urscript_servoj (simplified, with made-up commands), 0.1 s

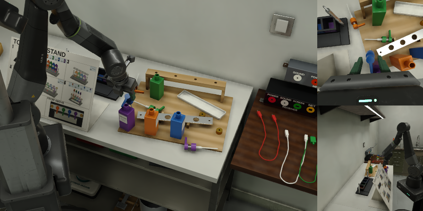R joints 67 30 109 21 24 -44, 201 -401 981, 26 -23 -94, -66 -76 0, 45. Torso joints 533. Base. Camera -1065 -189 2095, 71 -19 -67, -25 -97 1
servoj([1.1675, 0.5255, 1.8977, 0.3746, 0.4234, -0.7727])
rq_move(151)
set_torso([0.533])
set_base([0.000, 0.000, 0.0000])

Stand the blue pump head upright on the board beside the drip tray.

servoj([1.1607, 0.5807, 1.8884, 0.4109, 0.3784, -0.8038])
set_base([0.000, 0.000, 0.0001])
